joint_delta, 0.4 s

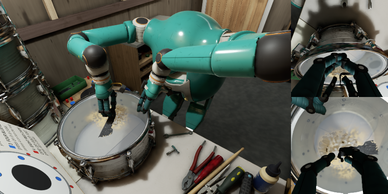R joints 108 49 -65 102 94 -97 48, 476 -62 930, -1 1 -100, 87 49 0, 22, tips 0 -20 145, 12 20 146, -12 19 147. L joints 129 59 -95 139 -108 61 156, 389 25 914, 34 -28 -90, 74 67 7, 0, tips 0 -5 140, 12 9 138, -12 -1 146. Torso joints 403. Base. Camera 718 377 1378, -55 -54 -64, -65 75 -7

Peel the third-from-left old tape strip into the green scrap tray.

R501499500495500499497486t500508500i500493500m500492500 L481495487497480494504500t500509506i500487509m500497501 T499 B500500500
